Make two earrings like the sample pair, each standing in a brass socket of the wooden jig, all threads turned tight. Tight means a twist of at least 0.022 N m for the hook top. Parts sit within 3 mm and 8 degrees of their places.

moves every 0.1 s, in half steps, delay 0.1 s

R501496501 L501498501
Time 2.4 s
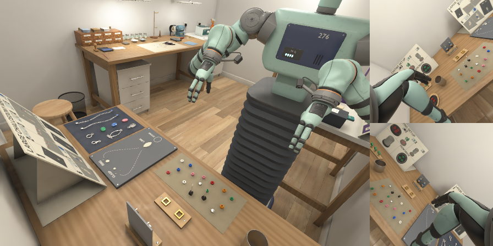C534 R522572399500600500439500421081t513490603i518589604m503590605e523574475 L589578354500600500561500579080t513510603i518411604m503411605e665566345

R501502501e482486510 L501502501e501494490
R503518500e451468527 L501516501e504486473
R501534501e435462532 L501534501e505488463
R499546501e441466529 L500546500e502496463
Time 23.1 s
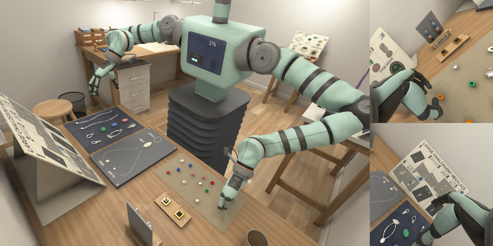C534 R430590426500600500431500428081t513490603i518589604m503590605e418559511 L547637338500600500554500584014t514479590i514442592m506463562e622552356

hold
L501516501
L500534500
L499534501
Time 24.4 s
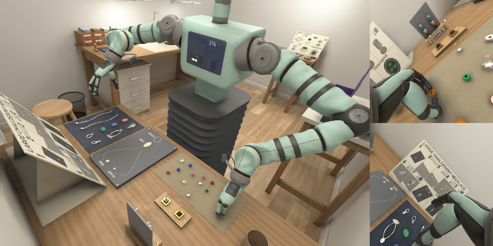C534 R430590426500600500431500428081t513490603i518589604m503590605e418559511 L546645338500600500554500584008t515476590i515446592m506463562e621559357

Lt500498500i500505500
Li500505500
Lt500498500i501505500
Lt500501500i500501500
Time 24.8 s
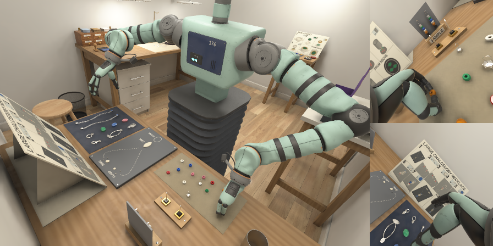C534 R430590426500600500431500428081t513490603i518589604m503590605e418559511 L546645338500600500554500584004t515474590i515450592m506463562e621559357

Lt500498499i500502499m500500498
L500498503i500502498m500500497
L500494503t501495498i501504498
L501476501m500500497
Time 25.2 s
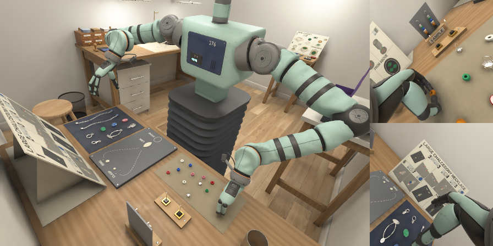C534 R430590426500600500431500428081t513490603i518589604m503590605e418559511 L546645338500600500554500584004t515474590i515451591m506463560e621559357

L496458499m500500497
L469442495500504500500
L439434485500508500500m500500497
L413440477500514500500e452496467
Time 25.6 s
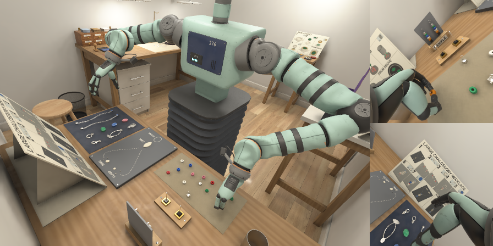C534 R430590426500600500431500428081t513490603i518589604m503590605e418559511 L540633336500600500557500582003t515473590i516451591m506463557e619554354

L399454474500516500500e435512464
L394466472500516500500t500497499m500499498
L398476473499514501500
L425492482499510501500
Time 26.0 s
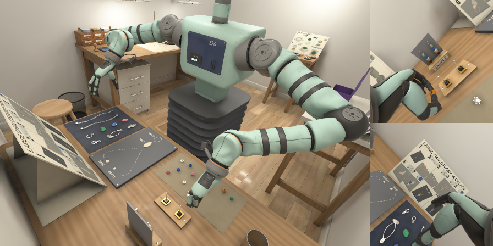C534 R430590426500600500431500428081t513490603i518589604m503590605e418559511 L519627331500600500565500576003t515473590i516451591m506463555e607557348

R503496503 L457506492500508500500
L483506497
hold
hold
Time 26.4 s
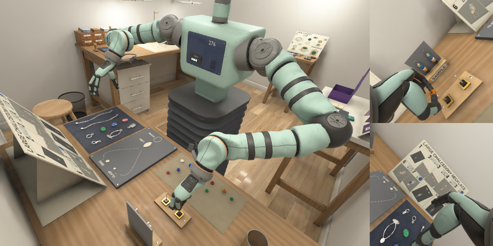C534 R430590426500600500431500428081t513490603i518589604m503590605e418558511 L511627329501600500569499573003t515473590i516451591m506462554e598561346

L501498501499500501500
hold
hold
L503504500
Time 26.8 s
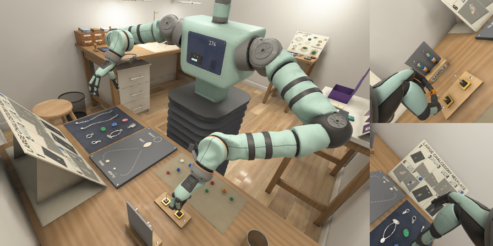C534 R430590426500600500431500428081t513490603i518589604m503590605e418559511 L511627329500600500569500573003t515473590i516451591m506462554e598561346

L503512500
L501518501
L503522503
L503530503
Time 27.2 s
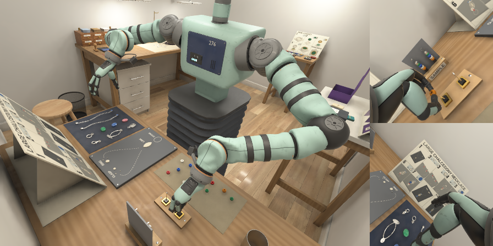C534 R430590426500600500431500428081t513490603i518589604m503590605e418559511 L511631329500600500569500573003t515473590i516451591m506462554e598563346

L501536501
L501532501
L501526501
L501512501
